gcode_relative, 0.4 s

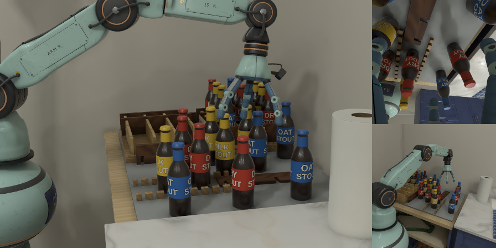R 602 -165 199, -17 -16 -97, -16 -97 18, 142, tips 0 -82 147, 70 41 147, -71 41 147. Base. Camera 226 -1387 511, 17 95 -25, 98 -18 -3

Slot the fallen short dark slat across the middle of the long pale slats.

G91 G1 X-0.2 Y-0.3 Z-96.1
